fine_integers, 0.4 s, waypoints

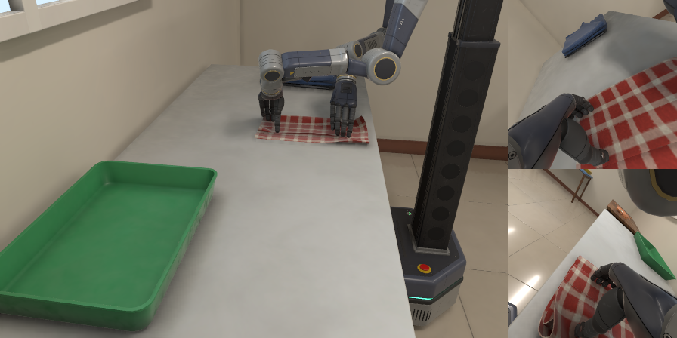R 255 222 18, 0 6 -100, 4 100 6, 84, tips 14 -6 123, 21 93 126, 4 93 125, -12 93 121, -27 94 107. L 472 213 19, -5 2 -100, -14 99 2, 78, tips 15 0 124, 21 -93 126, 4 -93 125, -13 -94 122, -28 -94 107. Base. Camera 341 1494 531, 14 -87 -47, -99 -16 0
25506,22183,1838,574,31386,1011,8434,1425,-627,12335,2138,9304,12587,371,9311,12514,-1212,9324,12123,-2749,9418,10735,47215,21341,1872,2210,-30870,-297,7791,1501,-41,12433,2079,-9345,12554,390,-9320,12492,-1282,-9402,12190,-2788,-9395,10749,0,0,0

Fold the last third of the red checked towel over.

25451,22019,1623,583,31405,1067,5506,1533,1832,12539,2021,8377,12687,378,8651,12515,-1212,8818,12124,-2728,9036,10868,47213,21279,1809,2208,-30871,-318,7803,1506,-21,12431,2073,-9309,12474,388,-9342,12493,-1277,-9426,12188,-2794,-9490,10743,2,-5,-1
